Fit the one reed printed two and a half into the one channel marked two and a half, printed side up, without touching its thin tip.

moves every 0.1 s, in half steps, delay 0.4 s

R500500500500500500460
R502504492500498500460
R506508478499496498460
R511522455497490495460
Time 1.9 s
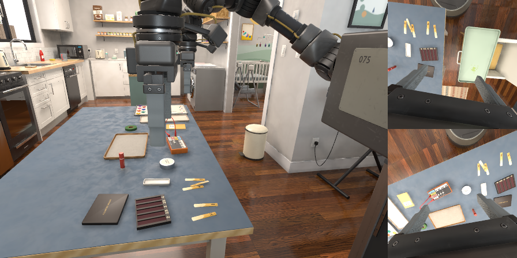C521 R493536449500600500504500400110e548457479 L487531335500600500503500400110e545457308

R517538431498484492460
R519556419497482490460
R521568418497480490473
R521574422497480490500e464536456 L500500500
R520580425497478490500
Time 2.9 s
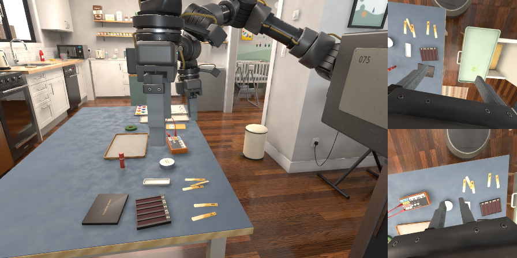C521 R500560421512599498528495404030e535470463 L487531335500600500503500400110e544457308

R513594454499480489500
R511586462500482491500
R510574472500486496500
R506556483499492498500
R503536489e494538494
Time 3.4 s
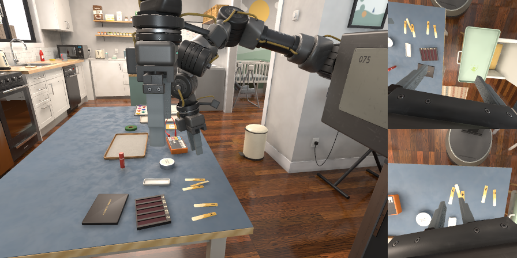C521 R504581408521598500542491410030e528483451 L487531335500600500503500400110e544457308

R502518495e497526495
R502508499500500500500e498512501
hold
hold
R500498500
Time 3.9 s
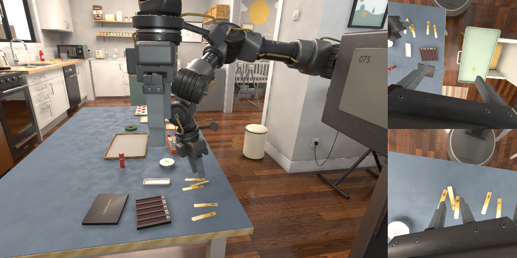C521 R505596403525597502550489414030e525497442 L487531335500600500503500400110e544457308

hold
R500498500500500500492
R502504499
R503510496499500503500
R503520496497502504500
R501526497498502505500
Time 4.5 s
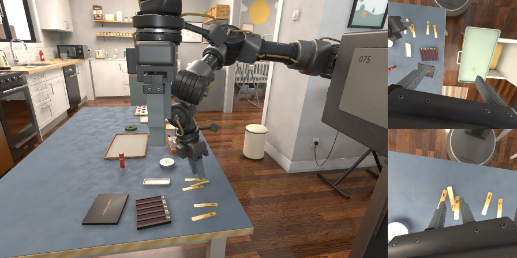C521 R505596403525597502550489414026e525497442 L487531335500600500503500400110e544457308

R501526497498500505500
R499522498
R500516500499500503500
R500512500
hold
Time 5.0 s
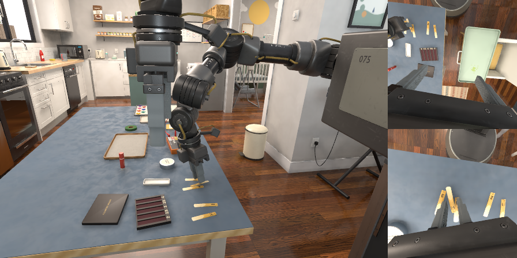C521 R505601402522597501549489414022e525500443 L487531335500600500503500400110e544457308

hold
hold
hold
R500502500
hold
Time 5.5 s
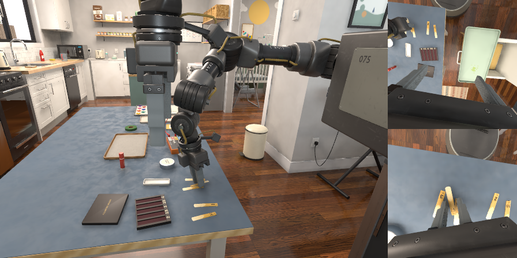C521 R505604402521598500550490414022e524503443 L487531335500600500503500400110e544457308

R500500500
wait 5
R500500500500500500492
hold
hold
hold
R500500500500500500497
hold
R501500502500500500497
hold
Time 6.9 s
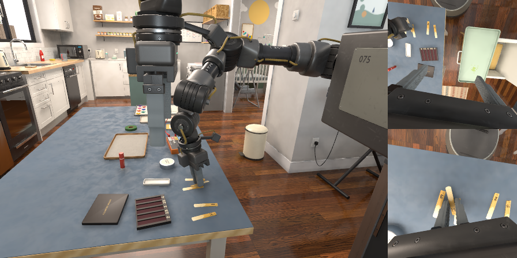C521 R505604402521598500550490414014e524503443 L487531335500600500503500400110e544457308

hold
R500496500
R500494500
R502486499
R502480499
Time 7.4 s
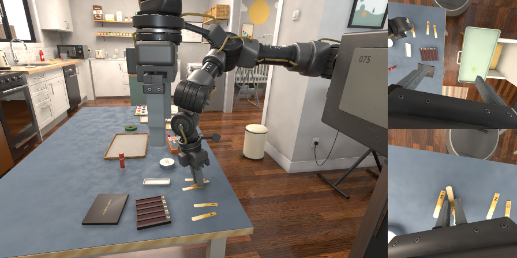C521 R505604402521598500550490414011e524503443 L487531335500600500503500400110e544457308

R500476500
R500474500
R500478500
R500484500
hold
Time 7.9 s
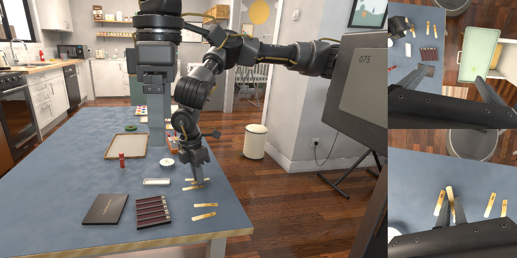C521 R505600402521598500550490414011e525500444 L487531335500600500503500400110e544457308

hold
hold
R498498497500492500500
R494496494500480500500
R488492486500460500500
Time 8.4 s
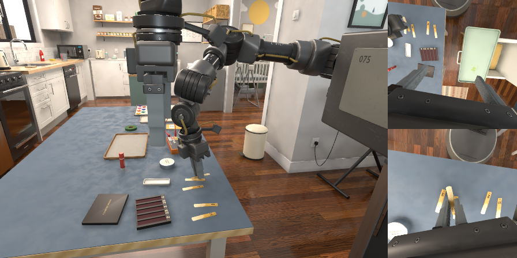C521 R505597402521598500550490414011e525498445 L487531335500600500503500400110e544457308

R482490480503442501500
R476488472504428503500
R472490470502422503500e509498426
R472492470501422502500e510508435
R471494473502422503500e511508441
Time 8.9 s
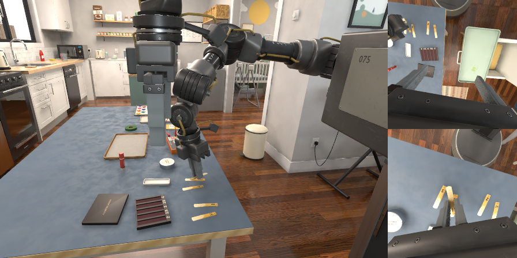C521 R503596399520598506570490429011e525496436 L487531336500600500503500400110e544457308

R470496471502420503500e513504445
R469496469502418503500e512506452
R470498466502420503500e509512463
R469500465500420504500e507514471
R469500465499420503500e505510481
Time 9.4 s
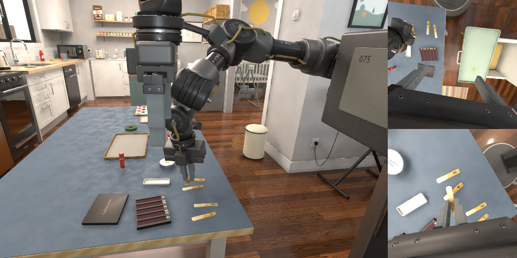C521 R496594392509598518599493490011e528496420 L487531336500600500503500400110e544457308

R467500466499420503500e504510486
R471502464497420504500e502508495
R470502462497420504500e498512501
R471504464497420504500e497512504
R470504462497418504500e497512506
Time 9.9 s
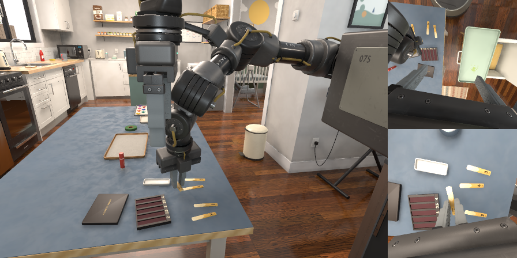C521 R488593383493598519582495557011e530499412 L487531335500600500503500400110e544457308

R471508464497420502500e497518506
R472508463497420502500e497516506
R476510465497424502500e499520503
R480510468497432502500
R484512475498448501500
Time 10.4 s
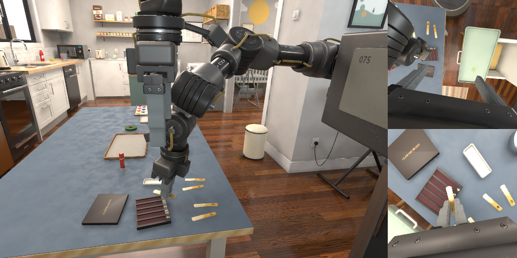C521 R481594375482598508532498595011e530501412 L487531335500600500503500400110e544457308

R487512480498464501500
R492508486498482501500
R496506493e501516497
hold
hold
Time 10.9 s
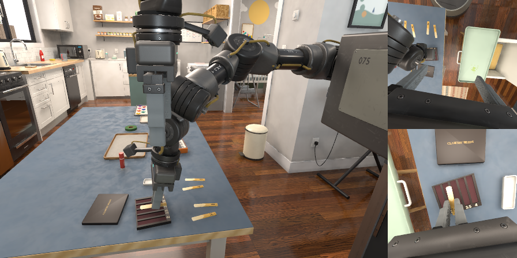C521 R475598366481598495473500596011e530506411 L487531335500600500503500400110e545457309

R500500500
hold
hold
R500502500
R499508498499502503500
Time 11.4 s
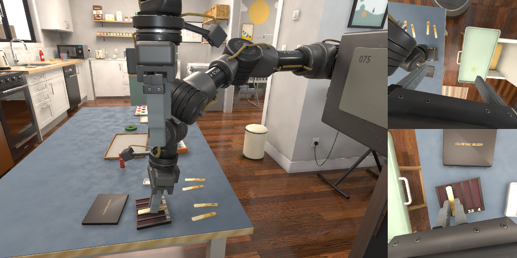C521 R474598365480598494470500596011e530508410 L487531335500600500503500400110e544457308

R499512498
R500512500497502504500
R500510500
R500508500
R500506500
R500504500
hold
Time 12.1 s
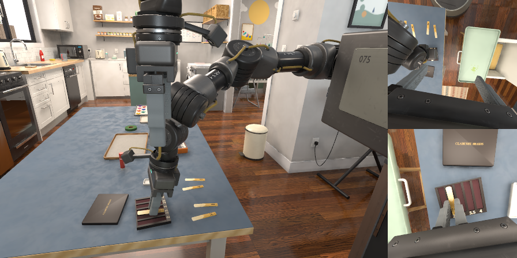C521 R474601365478597493472501596011e530510412 L487531335500600500503500400110e544457308

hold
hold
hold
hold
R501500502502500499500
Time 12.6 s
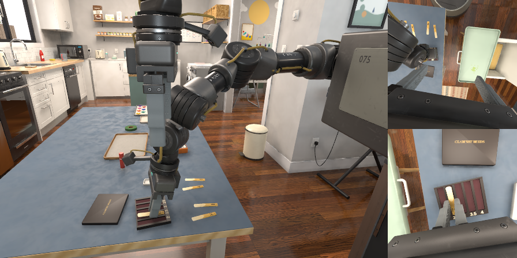C521 R474602365478597493472501596011e530511411 L487531335500600500503500400110e544457308

hold
hold
R500500500501500502500
hold
hold
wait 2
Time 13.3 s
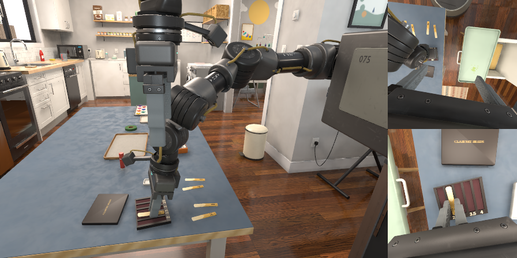C521 R474602365478597494472500596011e530511411 L487531335500600500503500400110e544457308

R502500499
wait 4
R500500500502500495500
R500502500503500489500
R499504503504500486500
R500502500504500486500
R500500500503500489500
R501500497502500492500
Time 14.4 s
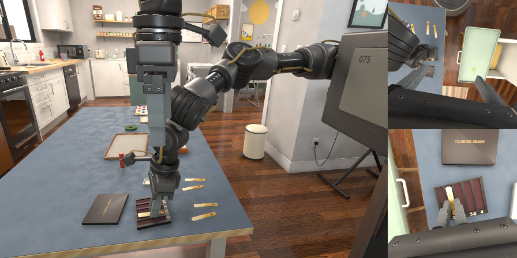C521 R474602365480598494472500596011e531512407 L487531335500600500503500400110e544457308

hold
R500500500
hold
hold
hold
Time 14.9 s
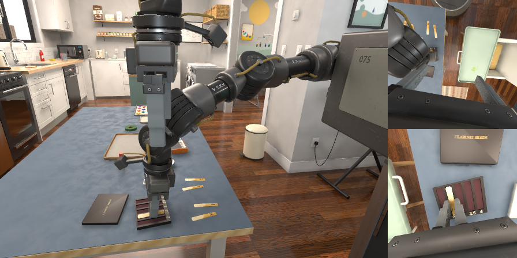C521 R474602365490599497472500596011e537518397 L487531335500600500503500400110e544457308

R500498500500500500507
hold
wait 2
R500498500
R500492500
R500482500
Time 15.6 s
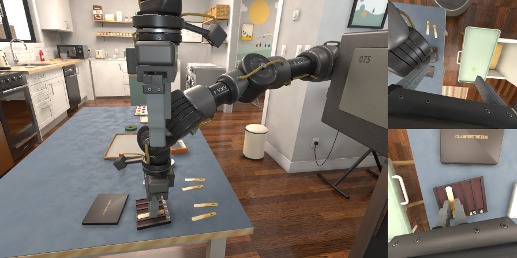C521 R474602365490599497472500596018e537518397 L487531335500600500503500400110e544457308

R503470501
R503456501500500500527
R503442501
R504436503
R505436502
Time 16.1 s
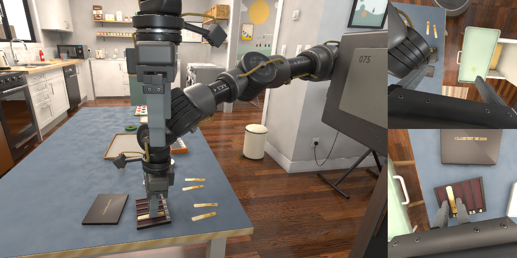C521 R474600365490599497472500596018e536515398 L487531335500600500503500400110e544457308

R505446502
R505462502
R503478501
R501490502
hold
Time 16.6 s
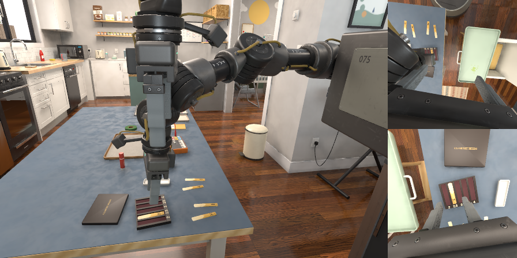C521 R475585365490599497472500596045e534503402 L487531335500600500503500400110e544457308

hold
hold
hold
hold
hold
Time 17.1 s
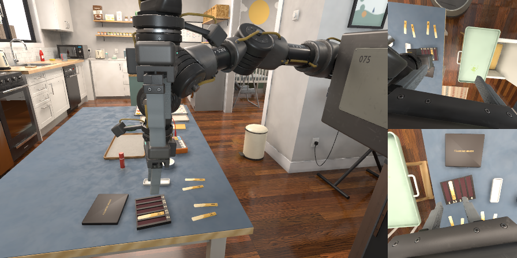C521 R475581366490599497472500596045e533500403 L487531335500600500503500400110e544457308

hold
hold
hold
hold
hold
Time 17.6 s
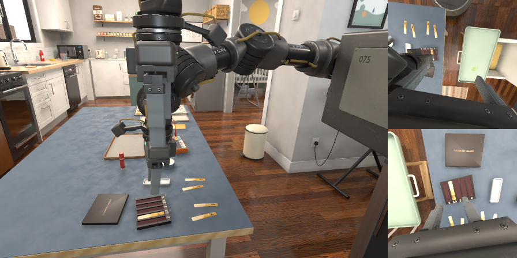C521 R475581366490599497472500596045e534500403 L487531335500600500503500400110e544457308

hold
hold
hold
hold
hold
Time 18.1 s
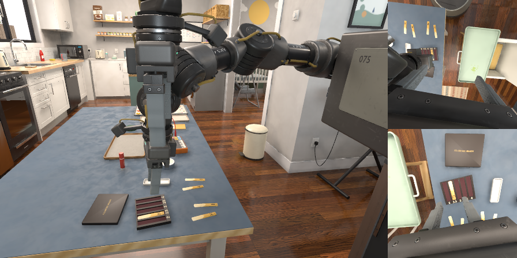C521 R475581366490599497472500596045e534500403 L487531335500600500503500400110e544457308

done
